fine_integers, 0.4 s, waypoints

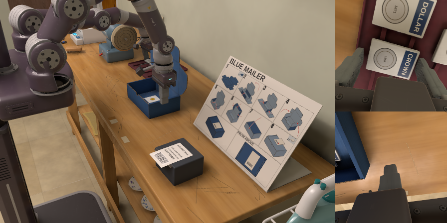R 445 -207 116, 1 -1 -100, 2 -100 1, 0. L 667 365 25, 20 7 -98, 17 -98 -3, 94. Base. Camera -54 -1175 724, 40 76 -52, 88 -47 0
44539,-20678,11579,31361,279,148,0,66669,36540,2529,-30638,-2568,-3256,9400,0,0,0

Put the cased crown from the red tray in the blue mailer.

44511,-20732,11572,31365,279,145,0,66669,36540,2529,-30595,-2797,-3301,7887,58,-13,3
